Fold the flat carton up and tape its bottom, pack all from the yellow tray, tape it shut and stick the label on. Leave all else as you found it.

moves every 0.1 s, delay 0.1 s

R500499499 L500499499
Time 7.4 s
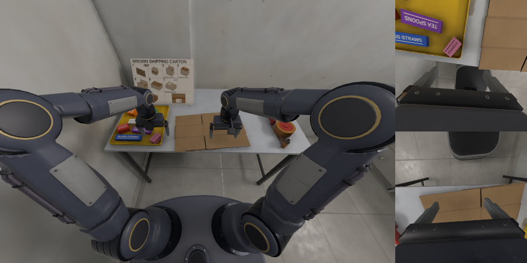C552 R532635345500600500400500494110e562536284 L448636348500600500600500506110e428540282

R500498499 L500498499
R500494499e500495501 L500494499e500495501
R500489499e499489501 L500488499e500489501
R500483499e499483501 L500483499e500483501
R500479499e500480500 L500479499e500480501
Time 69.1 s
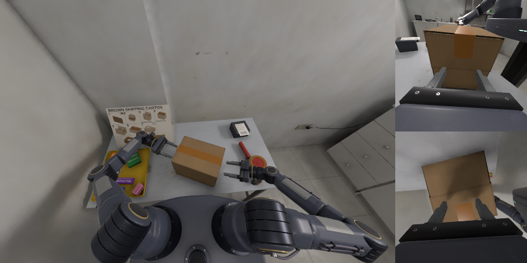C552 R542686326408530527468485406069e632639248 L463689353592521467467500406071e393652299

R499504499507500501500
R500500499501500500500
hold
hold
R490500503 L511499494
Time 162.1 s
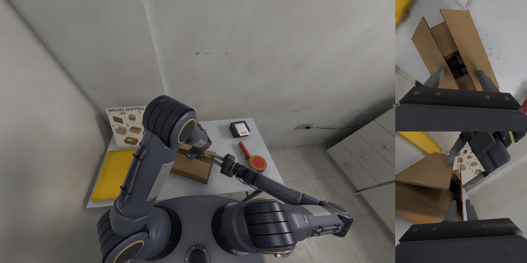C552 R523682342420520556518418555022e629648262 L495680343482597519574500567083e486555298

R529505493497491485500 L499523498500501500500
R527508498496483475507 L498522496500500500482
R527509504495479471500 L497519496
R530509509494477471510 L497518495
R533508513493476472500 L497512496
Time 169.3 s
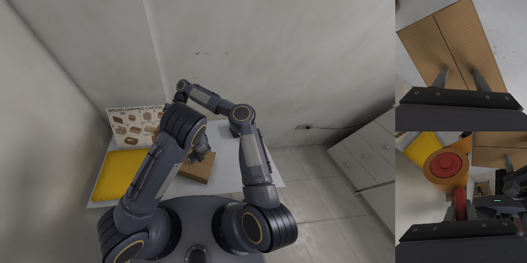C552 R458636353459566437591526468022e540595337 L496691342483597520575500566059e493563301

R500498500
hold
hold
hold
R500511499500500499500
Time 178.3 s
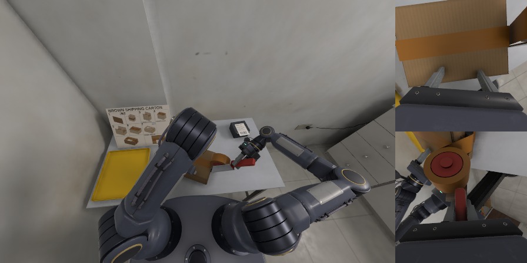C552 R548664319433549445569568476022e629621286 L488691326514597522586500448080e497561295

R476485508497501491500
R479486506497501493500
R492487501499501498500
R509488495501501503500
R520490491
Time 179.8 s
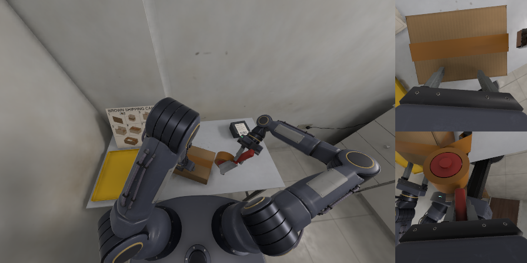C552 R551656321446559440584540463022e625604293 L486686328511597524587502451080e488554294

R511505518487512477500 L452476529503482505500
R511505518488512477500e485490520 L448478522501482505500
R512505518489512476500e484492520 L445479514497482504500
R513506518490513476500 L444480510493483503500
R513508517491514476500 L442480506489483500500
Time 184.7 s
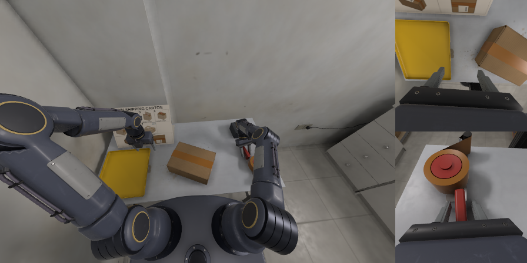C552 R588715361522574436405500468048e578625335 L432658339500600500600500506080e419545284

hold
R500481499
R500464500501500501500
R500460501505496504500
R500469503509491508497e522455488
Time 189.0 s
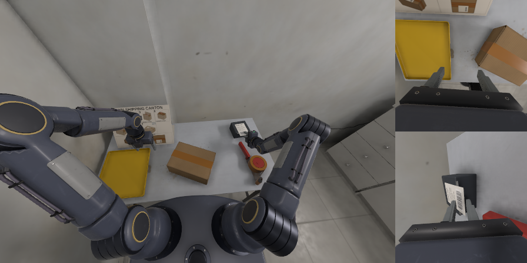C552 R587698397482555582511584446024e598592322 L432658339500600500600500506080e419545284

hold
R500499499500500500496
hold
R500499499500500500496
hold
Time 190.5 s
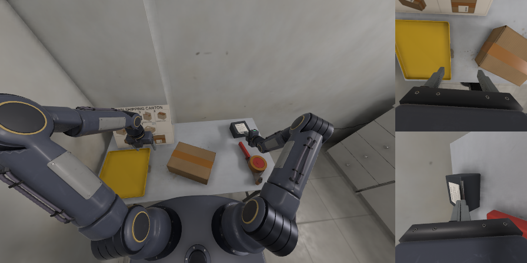C553 R587694398482554582511584447000e598589321 L432658339500600500600500506080e419545284

R499472499
R499473500
R499473499
R500474499
R500473499
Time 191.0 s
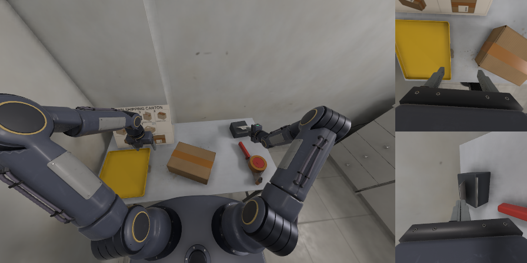C552 R587680397483555582511584447000e596577316 L432658339500600500600500506080e419545284

R497474498
R481480488501499501500
R465487477502498501500
R457492470501495501500
R455493469500491500500
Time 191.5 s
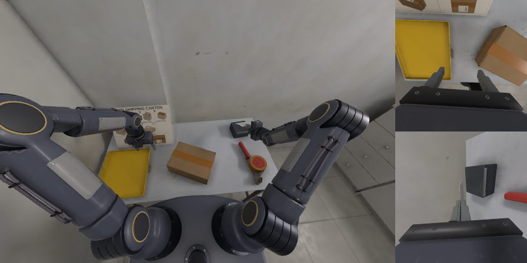C552 R580669392481553582511585448000e593566310 L432658339500600500600500506080e418545284

R455493470500489499500
R455494470499488499500e494490494
R454494469499487499500
R454494468499487499500
R454494469498486499500
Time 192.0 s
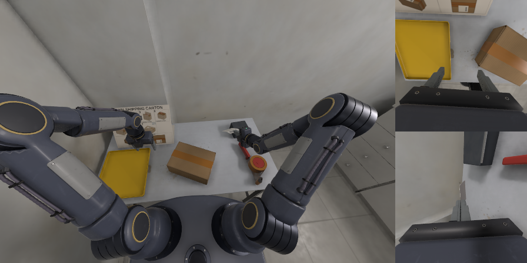C552 R556665376466554577522584450000e588560307 L432658339500600500600500506080e419545284

R454495468498486498500
R454496468499486498500
R454496468499486499500
R455497469498485499500
R455497469498484499500
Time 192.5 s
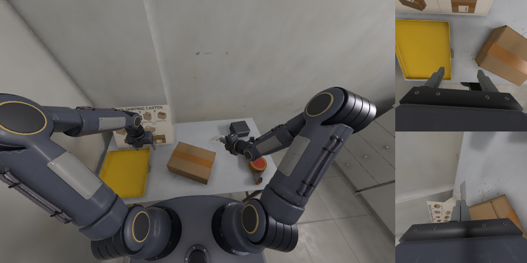C552 R535663361452557566535582455000e581555307 L432658339500600500600500506080e419545284

R454498468499483500500
R454500467499483501500
R454502467500482501500
R455503468501480502500
R455505468501479504500
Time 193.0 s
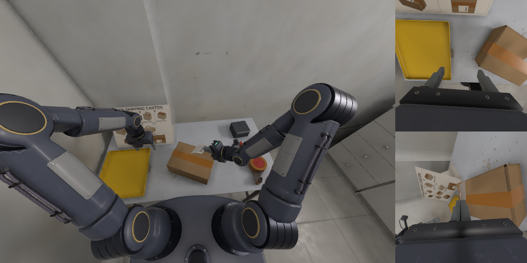C552 R508663342433559546549581467000e574555311 L432658339500600500600500506080e419545284

R459506470502481504500
R474504481501488503500
hold
R500500498
hold
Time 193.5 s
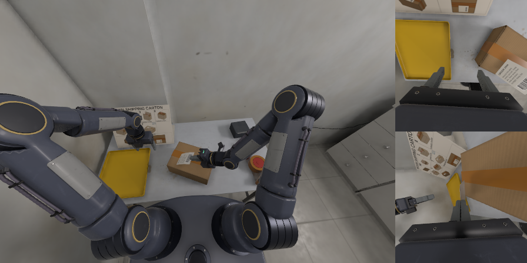C552 R492665330421555527552584482000e568561318 L432658339500600500600500506080e419545284

R501502499
R500514500
R499525500500499500500
R500527499
R502522498
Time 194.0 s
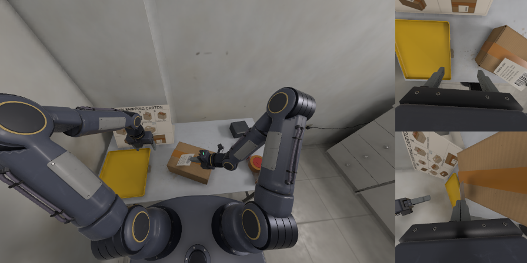C552 R492671331421555527552584482000e566566323 L432658339500600500600500506080e419545284

R505519497
R507516497
R508515497
R508515496
R508515496
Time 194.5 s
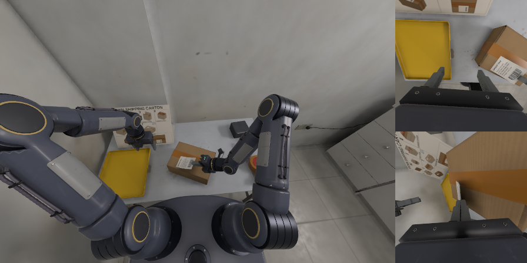C552 R494681330420555527552584482000e566577329 L432658339500600500600500506080e419545284

R507514497501500500512
R504509498
hold
hold
R500500499
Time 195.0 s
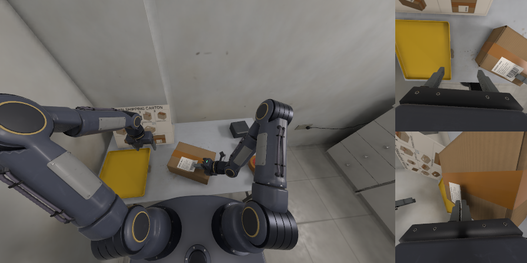C552 R497687329420554527551584483010e567583332 L432658339500600500600500506080e419545284

R500500499
hold
hold
hold
hold
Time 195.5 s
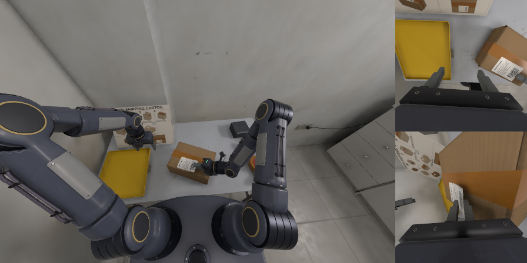C552 R497687329420554527552584483012e567583332 L432658339500600500600500506080e419545284

R501499499
hold
hold
hold
R509498496
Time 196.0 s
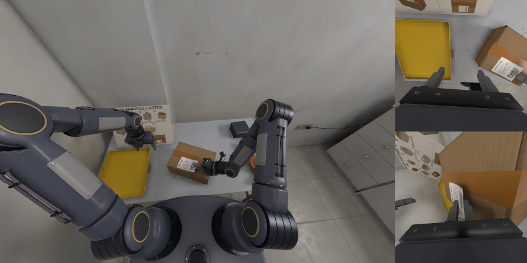C552 R497687329420554527552584483012e567583332 L432658339500600500600500506080e419545284

R517497494499500499500
R519492493497500494500
R515487494496500487503
R508484496494500480500
R500484499492500476497
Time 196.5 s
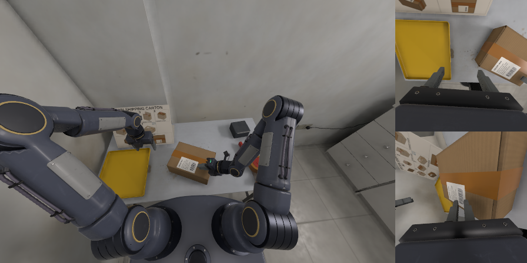C552 R503684327426562525559578480012e569574327 L432658339500600500600500506080e418545284

R490488503490500473500
R482493506490500472496
R476494508490500470500
R475494508490500470497
R476494507490500471500
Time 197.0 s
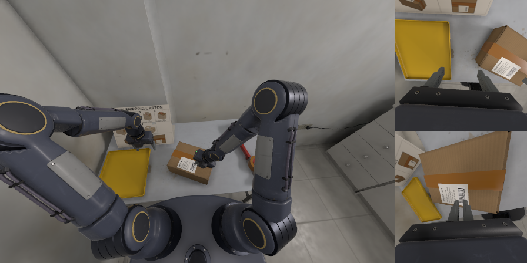C552 R499679328459590514585543471009e547552312 L432658339500600500600500506080e419545284

R479494507490500473500
R487495503494500482500
hold
R502500498500500499500
R503500499500500500497
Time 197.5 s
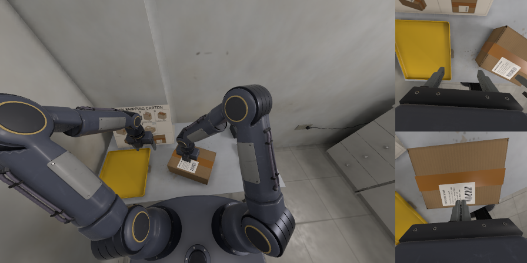C552 R489676331500600500595500468001e531555311 L432658339500600500600500506080e419545284

hold
hold
hold
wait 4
R497515501
R493530502
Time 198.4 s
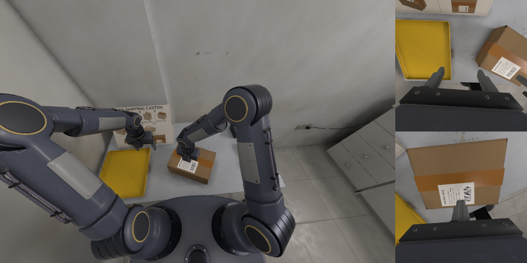C552 R489676331500600500595500468000e531555311 L432658339500600500600500506080e419545284

R493533502e478522512
R494526501e482518508
R497519500e488514506
R500513499e493510505
R501507499e496505503
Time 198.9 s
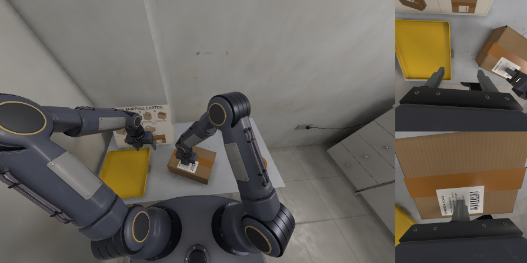C552 R486691332501600500595499468000e522564316 L432658339500600500600500506080e419545284

R501502499500500501510e499502501
R501495499500500500507
R501488499500500500525
R501487499
hold
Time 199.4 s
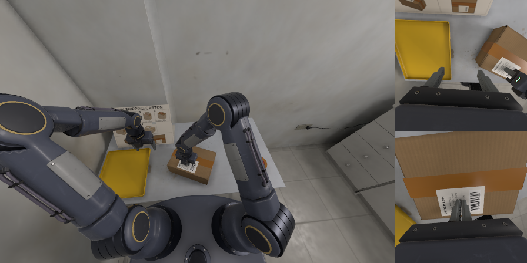C552 R486689332500600500595500468010e523563315 L432658339500600500600500506080e419545284

hold
hold
hold
R500499499500500500520
hold
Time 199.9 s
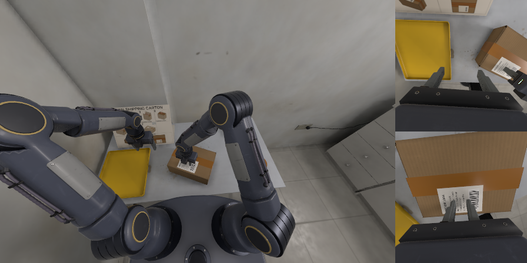C552 R486688332500600500595500468025e523562315 L432658339500600500600500506080e419545284

hold
hold
R501500500500500500521
hold
hold
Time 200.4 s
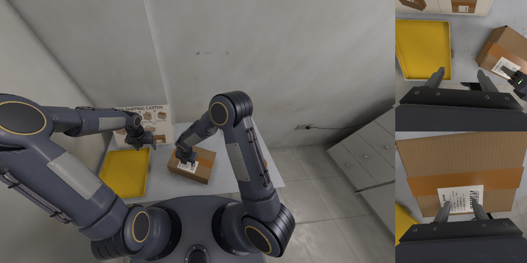C552 R486688333500600500595500468059e523563315 L432658339500600500600500506080e419545284

R501499499
R501500499
R501504499
R501509499
R501511499
R501510499
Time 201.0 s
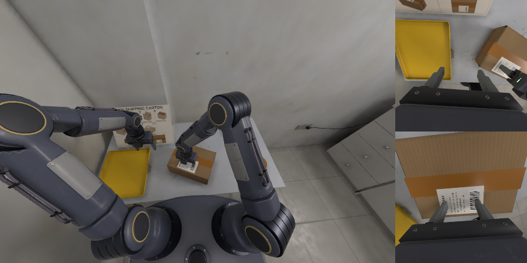C552 R486689333500600500595500468066e522564316 L432658339500600500600500506080e419545284

R501506499
hold
hold
hold
hold
R501490499
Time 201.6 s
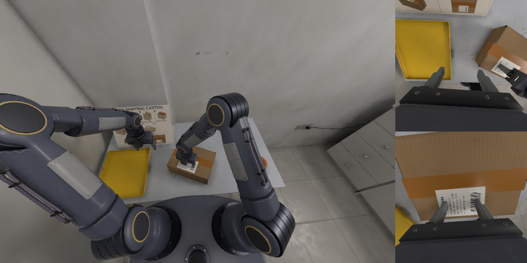C552 R486691333500600500595500468066e522565317 L432658339500600500600500506080e419545285

R503475499500500500506
R514464497
R527463493500500500512
R536467492
R542470491500500500512
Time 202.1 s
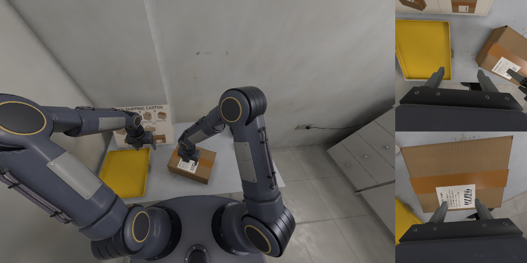C552 R491679332500600500595500468068e531556312 L432658339500600500600500506080e419545284

R542472491
R539473491
R525483494
R509494497
hold
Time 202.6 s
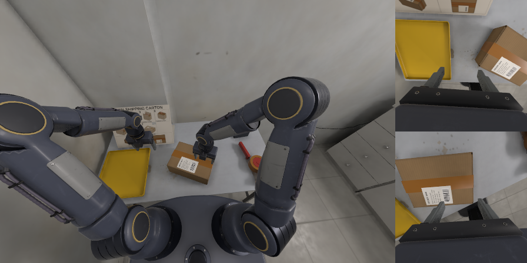C552 R510665328499600500595501469080e551545302 L432658339500600500600500506080e419545284

hold
hold
hold
hold
hold
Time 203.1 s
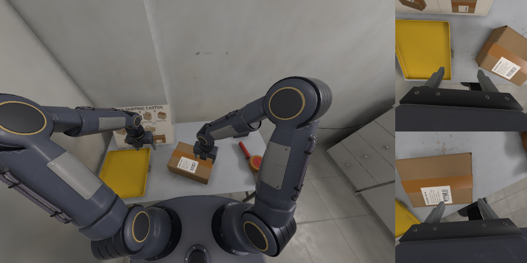C552 R510665328500600500595500469080e551545302 L432658339500600500600500506080e419545284

hold
hold
hold
hold
hold
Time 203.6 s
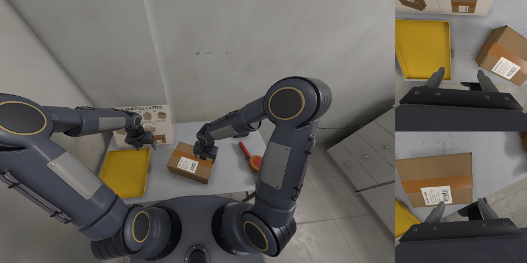C552 R510665328500600500595500469080e551545302 L432658339500600500600500506080e419545284

done
